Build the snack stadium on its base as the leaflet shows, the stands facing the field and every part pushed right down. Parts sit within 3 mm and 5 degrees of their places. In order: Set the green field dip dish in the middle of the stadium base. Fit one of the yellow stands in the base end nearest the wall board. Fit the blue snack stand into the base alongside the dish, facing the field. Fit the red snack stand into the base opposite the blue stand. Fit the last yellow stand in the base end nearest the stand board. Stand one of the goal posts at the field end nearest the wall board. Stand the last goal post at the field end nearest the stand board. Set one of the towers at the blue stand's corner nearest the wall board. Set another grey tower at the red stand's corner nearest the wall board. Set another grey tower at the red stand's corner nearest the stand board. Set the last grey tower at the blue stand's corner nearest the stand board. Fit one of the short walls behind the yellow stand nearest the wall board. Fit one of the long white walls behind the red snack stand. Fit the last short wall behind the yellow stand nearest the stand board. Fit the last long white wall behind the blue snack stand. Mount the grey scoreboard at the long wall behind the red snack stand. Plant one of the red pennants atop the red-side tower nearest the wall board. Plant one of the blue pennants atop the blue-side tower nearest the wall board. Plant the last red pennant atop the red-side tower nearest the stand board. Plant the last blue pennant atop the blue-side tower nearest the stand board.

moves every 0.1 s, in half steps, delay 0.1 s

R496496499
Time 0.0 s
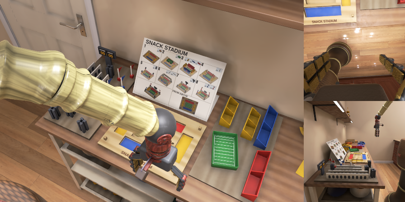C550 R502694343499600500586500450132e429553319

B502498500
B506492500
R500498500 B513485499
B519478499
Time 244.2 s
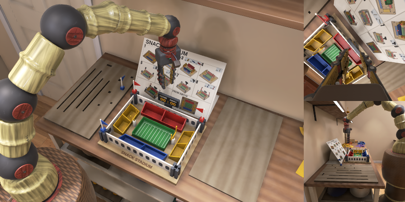C550 R509709464500600500594500534033e440593398

R405506563502542501500
R404508560501542502500
R404508560501544502500
R406508561499544502500
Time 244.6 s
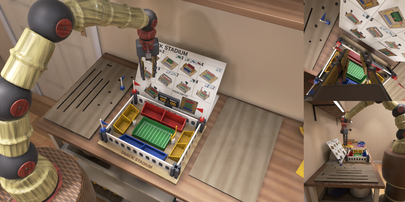C550 R488711479500600500600500502033e432593403

R408514562499542502500
R408526562502542501500
R412542557502540501500
R420552551502536501500
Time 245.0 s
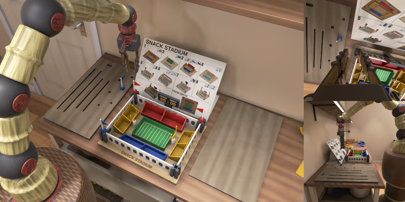C550 R471716491501600499597499474033e426594409

R435558541501530502500
R453556530501522502500
R472546516502514501500
R488528507504508501500
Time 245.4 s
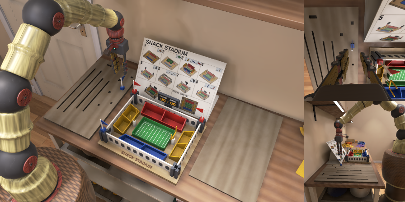C550 R457729501500600499589499455033e422601420

R496510501
hold
R501498496
hold
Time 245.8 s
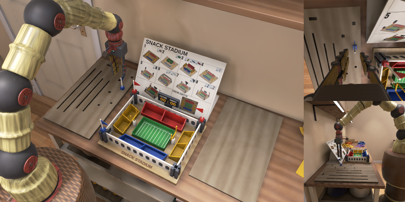C550 R457731501500600500588500453033e422602420

hold
hold
hold
R504496495
hold
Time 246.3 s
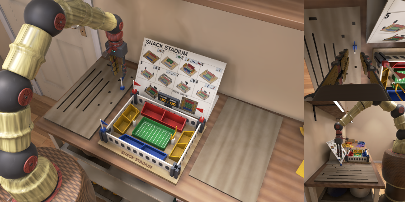C550 R457731501500600500589500453033e422602420

hold
hold
R501502496
R499512496
R499532496
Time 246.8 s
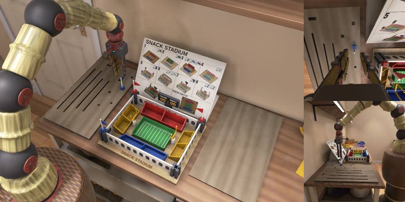C550 R457732501500600500589500453033e423603420

R501552496
R501570496
R501576498
R501572498
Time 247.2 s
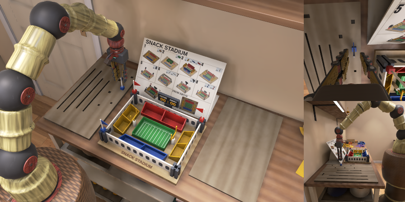C550 R457745500500600499589500453033e425610426

R501560498
R501538496
R499516496
R499504496
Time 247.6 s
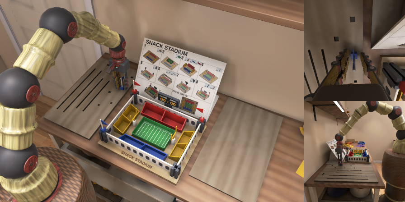C550 R457756501500600499589500453033e427615429

hold
hold
R501496498500500500467
hold
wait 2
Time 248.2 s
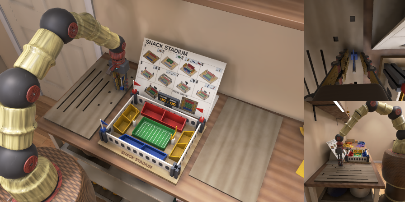C550 R457757500500600500589500453033e427615429

hold
hold
hold
hold
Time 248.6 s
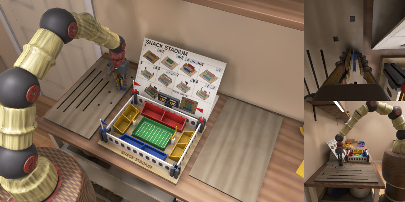C550 R457757500500600500589500453017e427615429

hold
hold
hold
hold
R501484498
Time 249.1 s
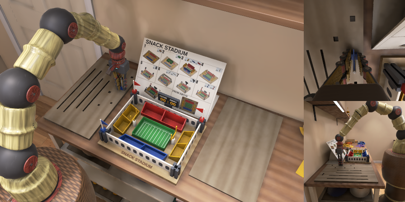C550 R457757500500600500589500453017e427615429

R501470496
R500460494
R500458487500498500500
R497456474500492500500
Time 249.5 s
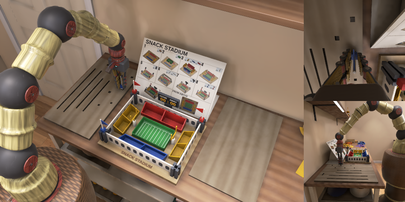C550 R457753500500600500589500453017e426612427

R493456454500486500500
R491456428500480500500
R491456407498474499500
R492458391498470501500
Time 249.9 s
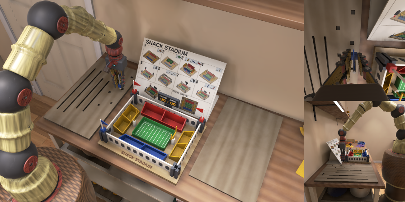C550 R456744491500600501593500462017e423603418

R497460382498468501500
R502464377498466501500
R508466377498464499500
R517472378498464499500
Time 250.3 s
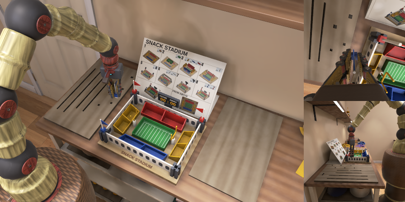C550 R454735467500600501599500485017e419591401

R525478378496464499500
R533484378496464501500
R541488381496464501500
R550492386498466499500
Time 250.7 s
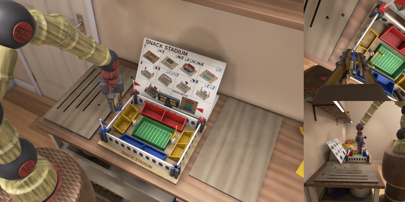C550 R459731438499600501599500516017e416582380

R557494388499466498500
R566496393497464497500
R573498399496464499500
R579502405496466499500
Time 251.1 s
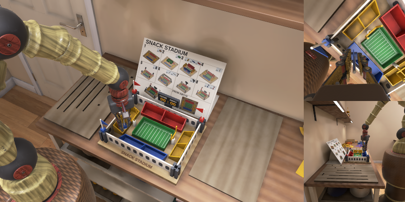C550 R471730414499600501591500541017e419581371

R586502409497466497500
R593502416497464497500
R597502421497464497500
R602504427497464497500
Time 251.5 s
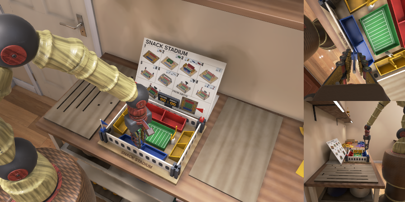C550 R490731395499600501577500563017e429583366

R604504434499466498500
R597504442499468498500
R588504452499470498500
R570502463497478497500
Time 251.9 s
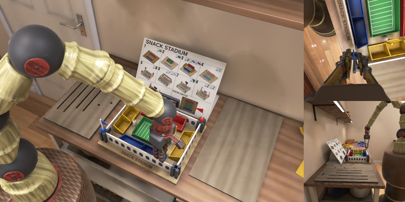C550 R508732383499600501562500579017e439587364

R549502475499484498500
R527504487499490498500
R512502493
hold
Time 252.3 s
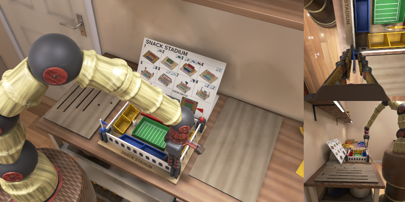C550 R520734377499600500550500586017e447590362

hold
hold
hold
R498498499
R496498501
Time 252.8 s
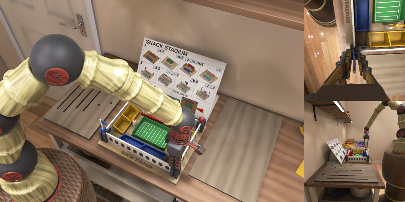C550 R521734377500600500551500586017e447590362

hold
hold
hold
R498498499500498500500
R498500501
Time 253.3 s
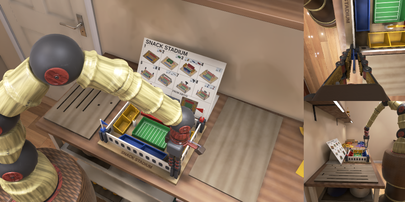C550 R520734377500600500550500586017e447591363

R498504501
R496506501
R496506499
R498506499
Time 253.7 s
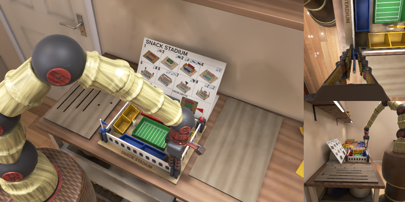C550 R520736377500600500550500587017e448591363

R498506499
R496508499
R496508499
R498506499
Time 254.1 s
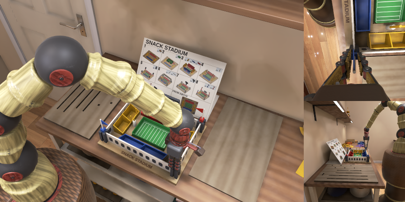C550 R520738377500600500550500587017e449592363

R498504499
R496506499
R496508501
hold
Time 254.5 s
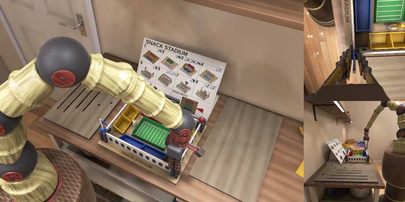C550 R520739377500600500550500587017e450593363

R498498499
hold
hold
hold
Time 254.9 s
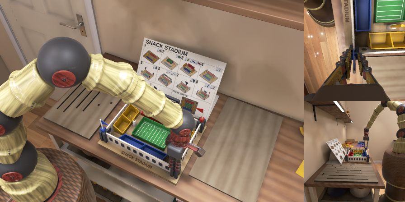C550 R521739377499600500550501587017e450593363

hold
hold
R496498501500500500512
hold
hold
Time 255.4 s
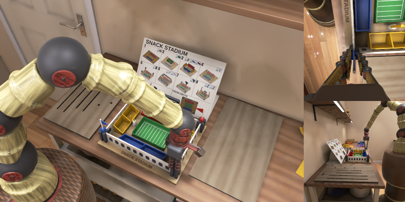C550 R521739377499600500550501587017e450593363

R494498498
hold
hold
R498494499
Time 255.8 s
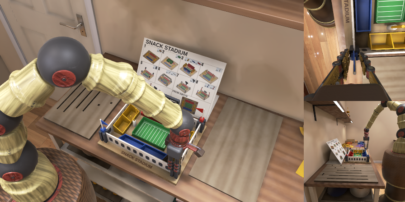C550 R520739377499600500550501587029e450593363

hold
R498484499
R498462499
R498438499500500500516
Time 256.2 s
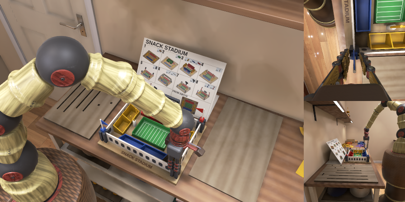C550 R520735377499600500550501587029e448591363

R498422499
R498410499
R500402500
R498402499500500500500
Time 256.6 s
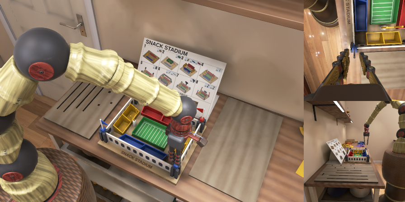C550 R520720377500600500550500587029e441586362

R498404499
R498416499
R498430499
R498452499
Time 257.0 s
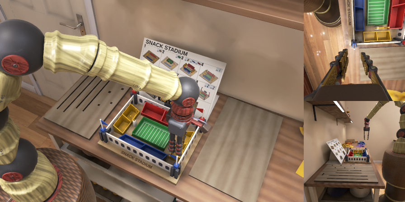C550 R521699377500600500550500587045e430579359

R498476499
hold
hold
hold
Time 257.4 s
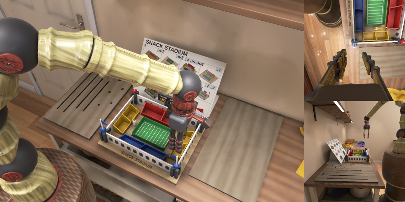C550 R521697377500600500550500587045e430579359

hold
hold
hold
hold
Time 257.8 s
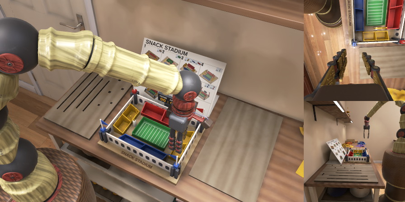C550 R521697377500600500550500587045e430579359

hold
hold
hold
hold
